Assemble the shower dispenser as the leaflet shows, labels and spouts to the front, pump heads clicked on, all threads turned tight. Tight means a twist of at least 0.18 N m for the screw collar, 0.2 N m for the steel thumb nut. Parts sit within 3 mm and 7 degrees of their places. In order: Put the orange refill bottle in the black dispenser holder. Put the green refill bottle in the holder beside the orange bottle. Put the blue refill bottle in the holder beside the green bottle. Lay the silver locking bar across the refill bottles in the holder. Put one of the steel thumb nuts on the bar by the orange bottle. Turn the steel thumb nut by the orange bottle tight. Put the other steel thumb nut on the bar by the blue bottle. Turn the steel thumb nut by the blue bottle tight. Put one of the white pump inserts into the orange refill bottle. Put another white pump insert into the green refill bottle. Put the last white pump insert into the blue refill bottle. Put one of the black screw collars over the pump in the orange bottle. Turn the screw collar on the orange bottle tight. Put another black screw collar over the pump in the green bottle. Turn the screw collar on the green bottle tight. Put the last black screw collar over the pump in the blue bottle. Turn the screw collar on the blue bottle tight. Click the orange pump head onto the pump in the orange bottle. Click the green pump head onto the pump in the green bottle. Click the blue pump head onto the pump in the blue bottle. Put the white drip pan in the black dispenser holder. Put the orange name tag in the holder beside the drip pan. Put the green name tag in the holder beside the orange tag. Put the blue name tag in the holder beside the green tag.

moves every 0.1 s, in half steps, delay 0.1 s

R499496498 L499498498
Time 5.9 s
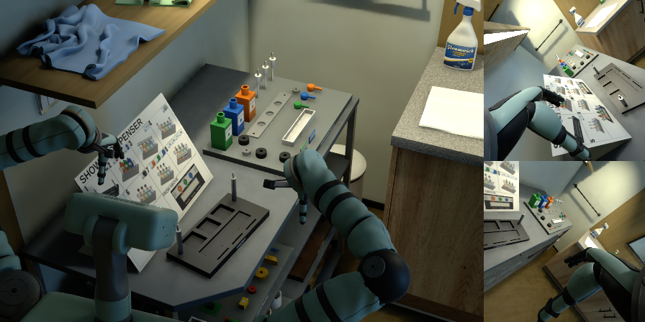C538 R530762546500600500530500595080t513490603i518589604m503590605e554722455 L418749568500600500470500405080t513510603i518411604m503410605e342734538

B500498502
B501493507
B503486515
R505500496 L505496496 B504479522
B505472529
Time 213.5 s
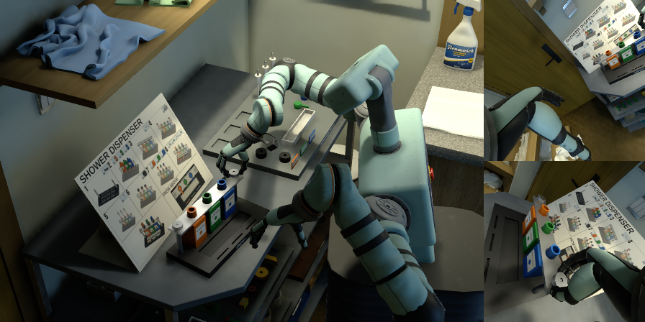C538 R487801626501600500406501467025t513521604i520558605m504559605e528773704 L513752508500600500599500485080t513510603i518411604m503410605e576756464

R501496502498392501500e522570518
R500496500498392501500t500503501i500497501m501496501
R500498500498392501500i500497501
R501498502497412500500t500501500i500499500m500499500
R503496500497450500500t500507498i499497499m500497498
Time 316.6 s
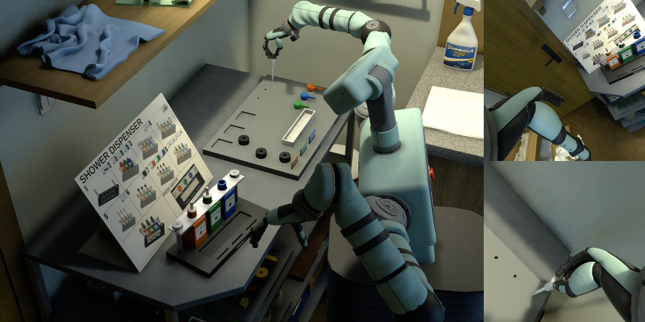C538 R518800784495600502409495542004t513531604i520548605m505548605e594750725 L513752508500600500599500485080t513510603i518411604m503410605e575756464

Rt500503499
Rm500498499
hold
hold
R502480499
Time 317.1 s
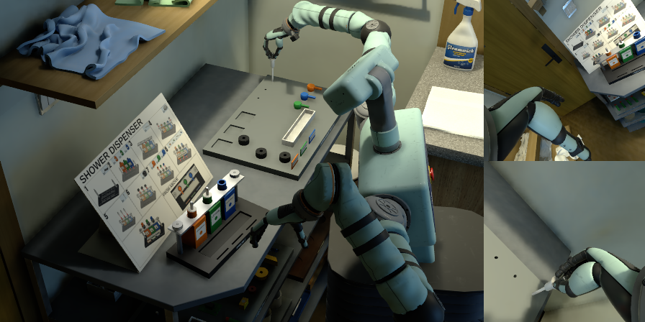C538 R518800784495600502409495542003t513532604i520548605m505548605e594750725 L513752508500600500599500485080t513510603i518411604m503410605e575756464

R500464497
R501460492
R500462482
R493468459
R486476439
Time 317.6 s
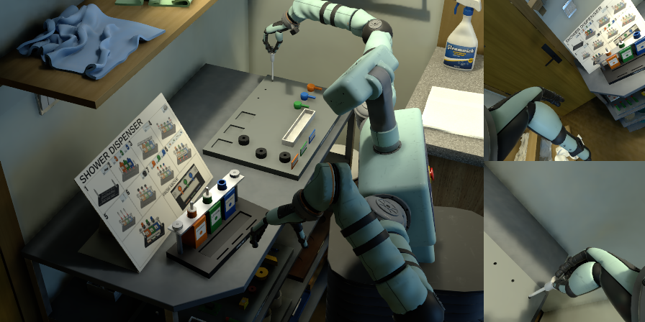C538 R518792782495600502409495542003t513532604i520548605m505548605e597749724 L513752508500600500599500485080t513510603i518411604m503410605e575756464

R482478419e535498492
R480478403
R477478397t500503499m500497499
R477480397
R476482398
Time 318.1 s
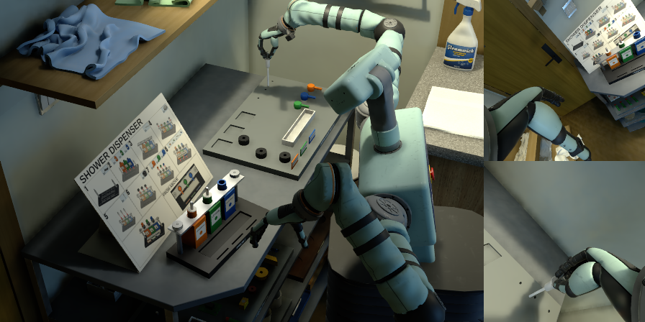C538 R512786758495600503410494542002t513532604i520548605m505547605e605747721 L513752508500600500599500485080t513510603i518411604m503410605e576756464

R476482398t499503499i499499499
R479480398
R477480397
R477480397
R477480397
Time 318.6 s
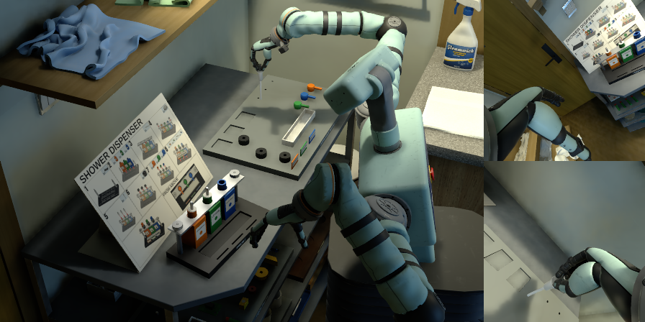C538 R506782729495600502409494542002t513533604i519547604m505547605e602745721 L513752508500600500599500485080t513510603i518411604m503410605e576756464

R476480398
R476480398498500501500
R479480398
R479480398
R477480400
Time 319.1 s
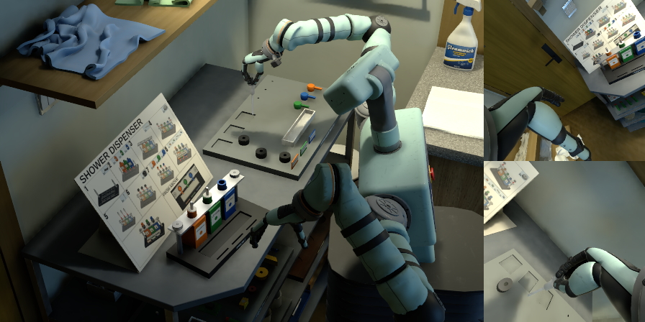C538 R499777701495600502410494542002t513533604i519547604m505547605e587747724 L513752508500600500599500485080t513510603i518411604m503410605e576756464

R477482400e405498495
R479482398
R479478398
R479480398
R479480398
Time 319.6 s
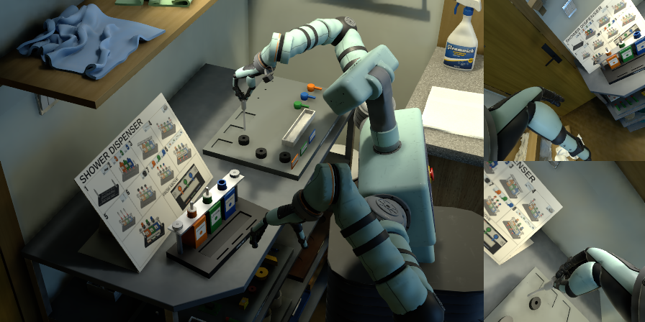C538 R493772676495600502410494542002t513533604i519547604m505547605e565745721 L513752508500600500599500485080t513510603i518411604m503410605e576756464

R477480400
R477480400
R480480400
R480480400
R480480400
